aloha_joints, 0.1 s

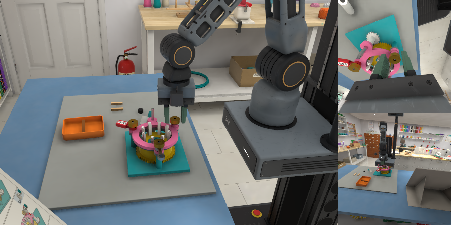R joints -12 7 130 -1 44 110, 381 66 112, -1 -1 -100, -99 13 1, 33. Torso joints 510. Base. Camera 529 799 573, -15 -84 -52, -99 16 3
[-0.207, 0.118, 2.269, -0.011, 0.766, 1.915, 0.35, 0.510, 0.000, 0.000, 0.000]

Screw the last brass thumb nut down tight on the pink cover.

[-0.205, 0.117, 2.270, -0.006, 0.762, 1.368, 0.35, 0.510, 0.000, 0.000, 0.000]
